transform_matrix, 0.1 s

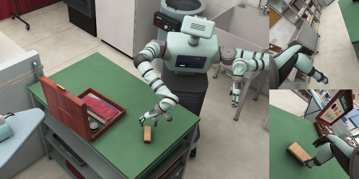R 641 -249 888, -1 0 -100, 4 -100 0, 59, tips 13 3 105, 18 75 105, 4 75 106. L 440 228 936, -1 0 -100, -100 0 1, 81, tips 13 11 103, 18 -89 104, 3 -90 105. Base. Camera 1702 -297 2100, -74 -3 -67, -7 100 4
right matrix: 0.999 0.035 -0.006 0.641 0.035 -0.999 -0.001 -0.249 -0.006 0.001 -1.000 0.888; gripper: 0.059; thumb: 0.013 0.003 0.105; index: 0.018 0.075 0.105; middle: 0.004 0.075 0.106
left matrix: -0.002 -1.000 -0.009 0.440 -1.000 0.002 0.000 0.228 0.000 0.009 -1.000 0.936; gripper: 0.081; thumb: 0.013 0.011 0.103; index: 0.018 -0.089 0.104; middle: 0.003 -0.090 0.105
base: 0.000 0.000 0.000

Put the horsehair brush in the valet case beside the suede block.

right matrix: 1.000 0.017 -0.001 0.649 0.017 -1.000 -0.003 -0.250 -0.001 0.003 -1.000 0.876
left matrix: -0.003 -1.000 -0.009 0.440 -1.000 0.003 0.001 0.228 -0.001 0.009 -1.000 0.936; gripper: 0.080; thumb: 0.013 0.010 0.103
